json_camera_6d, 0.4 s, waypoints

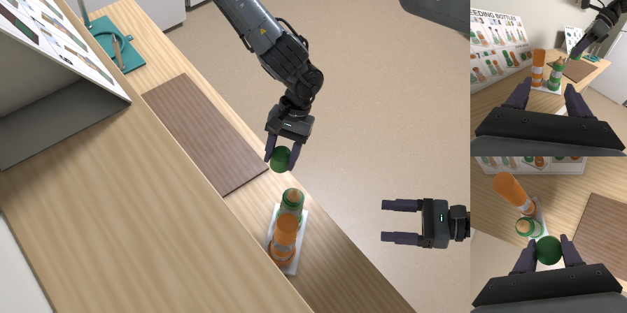R 103 7 1195, -17 81 55, -92 -34 21, 46. L 328 139 1125, -97 -3 26, 17 -82 54, 66. Base. Camera 1197, 1 -54 -84
{"right": {"position": [0.103, 0.007, 1.195], "rotation": [-0.354, 0.474, -0.806, -0.919, -0.335, 0.206], "gripper": 0.046}, "left": {"position": [0.328, 0.139, 1.125], "rotation": [-0.194, -0.568, -0.800, 0.173, -0.822, 0.542], "gripper": 0.066}, "base": [0.000, 0.000, 0.000]}

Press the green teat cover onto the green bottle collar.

{"right": {"position": [0.147, 0.014, 1.154], "rotation": [-0.267, 0.497, -0.826, -0.954, -0.259, 0.152], "gripper": 0.041}, "left": {"position": [0.328, 0.139, 1.125], "rotation": [-0.195, -0.568, -0.799, 0.174, -0.822, 0.542], "gripper": 0.066}, "base": [0.000, 0.000, 0.000]}
